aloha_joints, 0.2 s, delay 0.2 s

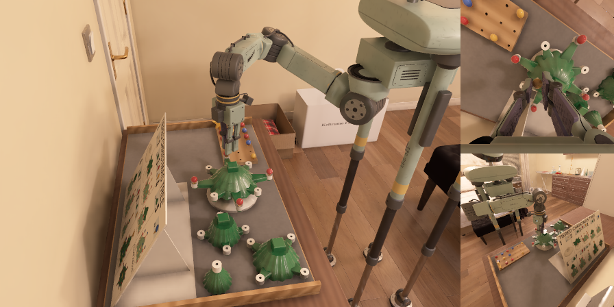R joints 50 108 -76 109 112 -97 33, 664 60 166, -1 0 -100, -49 87 0, 17. Torso joints 599. Base. Camera 798 901 756, -13 -80 -59, -99 16 0
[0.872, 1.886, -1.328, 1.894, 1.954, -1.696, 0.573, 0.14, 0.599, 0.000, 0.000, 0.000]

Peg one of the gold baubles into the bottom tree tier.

[0.757, 1.915, -1.345, 1.792, 1.960, -1.703, 0.589, 0.10, 0.598, 0.000, 0.000, 0.000]
